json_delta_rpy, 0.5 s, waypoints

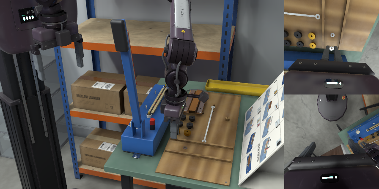R 268 -32 325, 0 0 -100, 0 100 0, 110. L 437 248 54, -1 0 -100, 47 -88 -1, 14. Base. Camera 1037 -448 676, -65 60 -46, 69 72 -3

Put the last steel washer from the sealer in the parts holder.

{"right": {"position": {"x": -0.2, "y": -0.2, "z": -0.1}}, "left": {"position": {"x": -0.9, "y": -0.1, "z": -40.5}, "rotation": {"roll": -0.1, "pitch": -0.6, "yaw": 0.1}, "grip": 0.09}, "base": {"forward": 0.0, "left": 0.1, "turn_left": 0.0}}
